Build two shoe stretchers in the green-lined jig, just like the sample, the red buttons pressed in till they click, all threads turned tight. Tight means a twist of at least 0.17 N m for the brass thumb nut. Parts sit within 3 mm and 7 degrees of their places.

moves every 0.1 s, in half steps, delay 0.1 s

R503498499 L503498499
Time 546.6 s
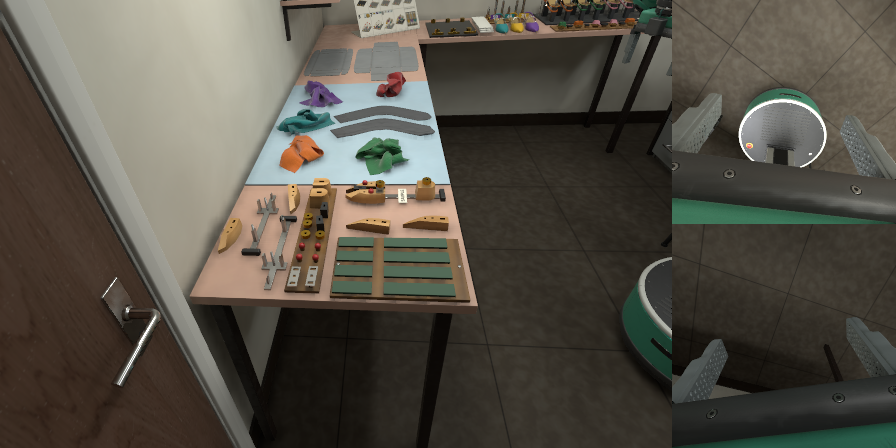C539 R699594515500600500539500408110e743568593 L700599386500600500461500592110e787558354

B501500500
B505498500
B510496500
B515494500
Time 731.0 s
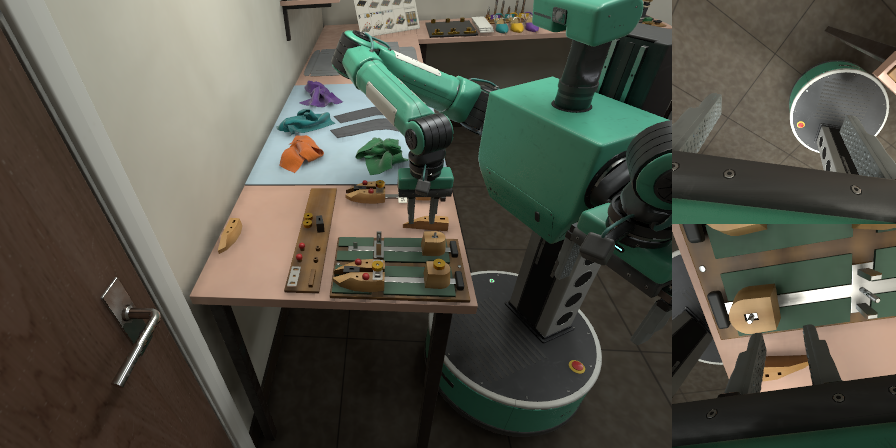C539 R537642427499600501400499506035e508573515 L582609336500600500463500593110e662590307

R408500538500492500500
R410500541499492502500e495520555
R408498540499492502500
R408498540500492500500
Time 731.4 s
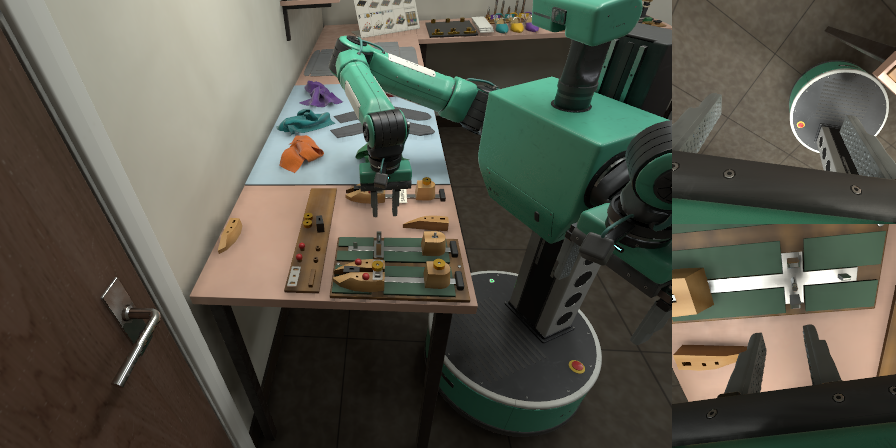C539 R517642435500600501400500500035e506579528 L582609336500600500463500593110e662590307

R408500540500492500500
R408502538499492502500
R413502538499494502500
R420510534499494502500e498516518
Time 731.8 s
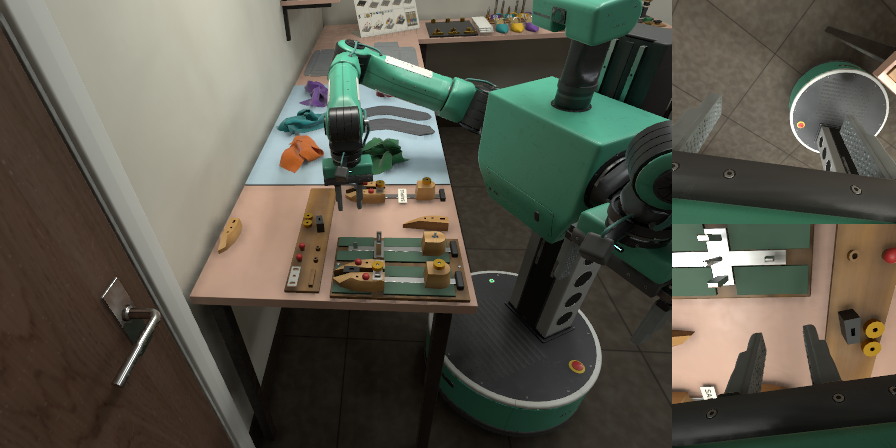C539 R496642444500600501400500494035e505584537 L582609336500600500463500593110e662590307

R430520530499494502500
R449534524500496500500
R466542516500498500500
R482538509
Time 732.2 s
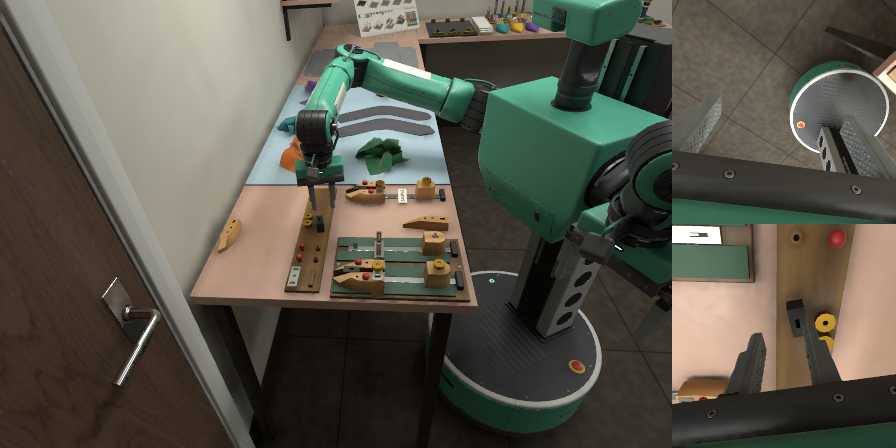C539 R481646450500600501401500490035e504588541 L582609336500600500463500593110e662590307

R494528505
R501516503
hold
hold
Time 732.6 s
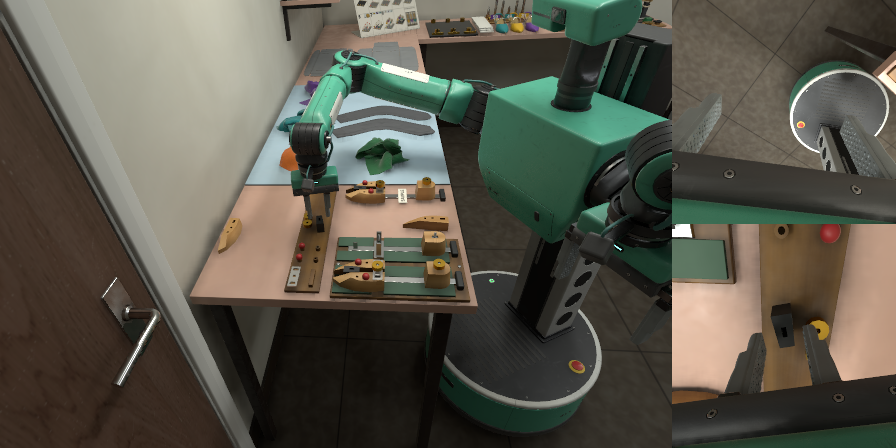C539 R478653451500600501401500489035e504592542 L582609336500600500463500593110e662590307

R501498503500498500500
hold
hold
R500510500500502500500
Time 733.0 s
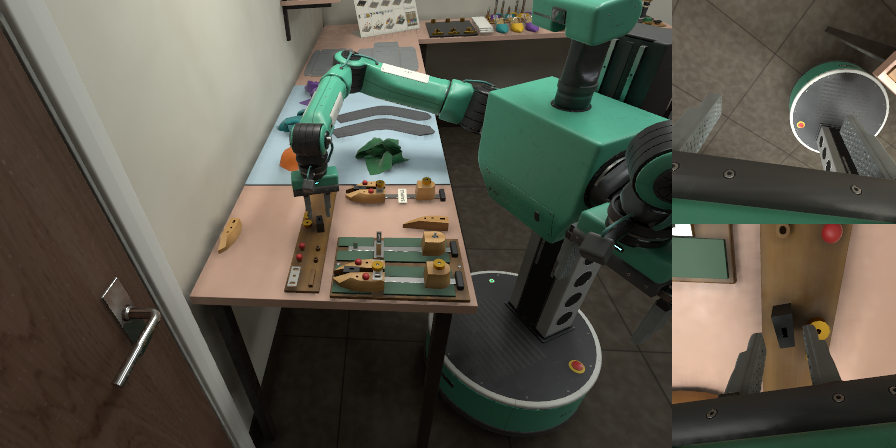C539 R478653451500600501401500488035e504592542 L582609336500600500463500593110e662590307

R501522498
R502524501
R501518503
R501510503
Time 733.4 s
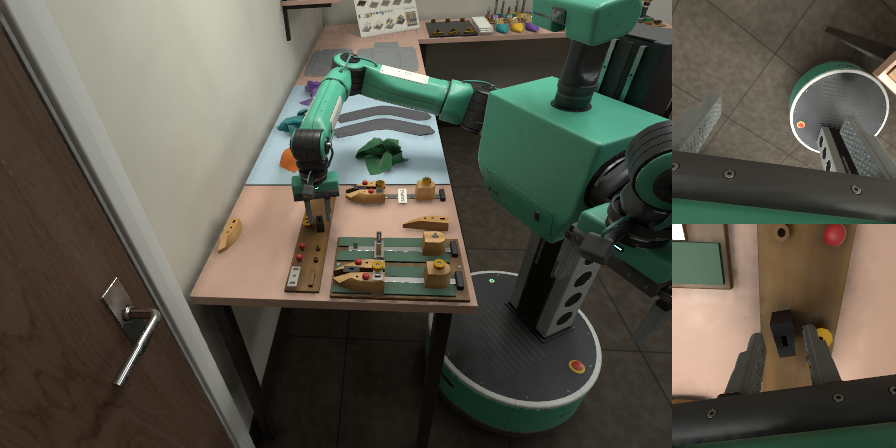C539 R478657451500600501401500489035e503594541 L582609336500600500463500593110e662590307

hold
hold
R501498503499500502465
hold
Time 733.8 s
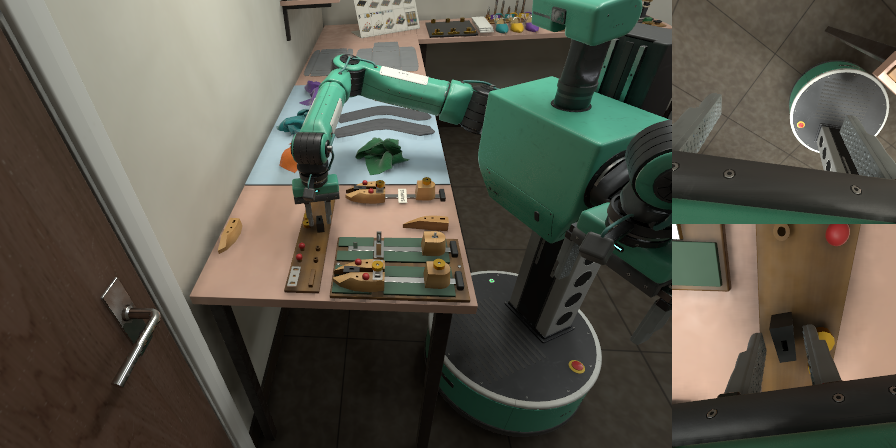C539 R478659451500600501401500489035e503594541 L582609336500600500463500593110e662590307

hold
hold
hold
hold
R500488500
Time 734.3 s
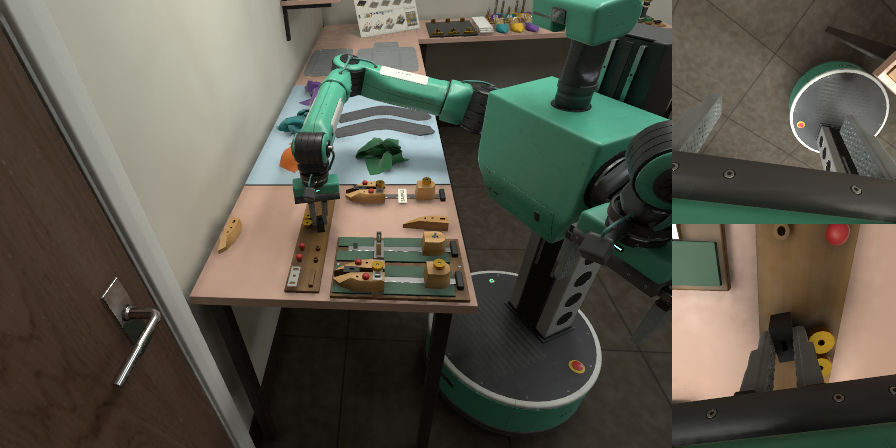C539 R478659451499600501401499489017e503594541 L582609336500600500463500593110e662590307

R502474501500502500500
R506458495500512500500e504476493
R511448491500526500500e505470489
R523452480500548500500e504470480
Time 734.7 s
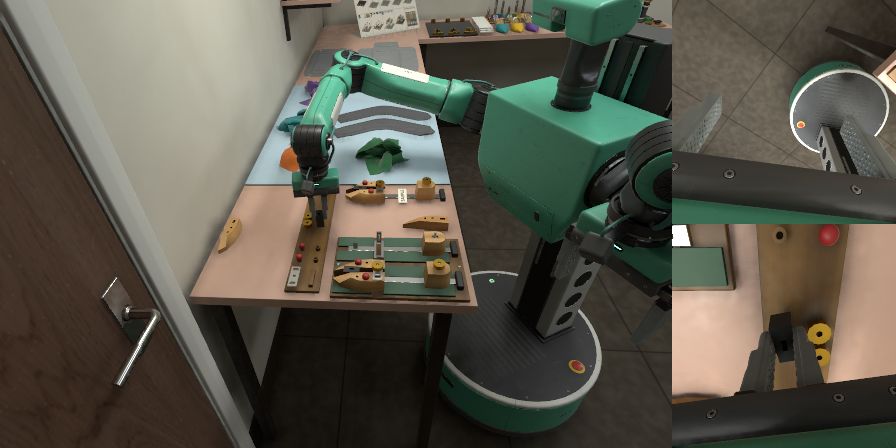C539 R479652450499600501400499496017e503591541 L582609336500600500463500593110e662590307

R530468472500566500500e504470474
R534482466500574500500
R535490467498578499500
R535494467498578499500
